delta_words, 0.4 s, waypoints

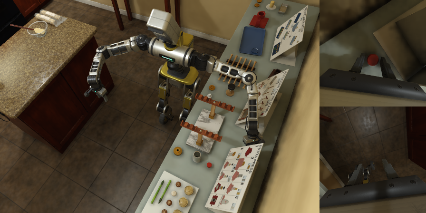R -535 1360 949, 0 100 0, -83 0 56, 55. L 465 1543 595, 11 91 -41, -97 1 -24, 45. Base. Camera 1572, -8 84 53, 100 10 0

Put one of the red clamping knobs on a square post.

R away 1 tipaway 0 L right 0 ccw 1 close 40 B501500500
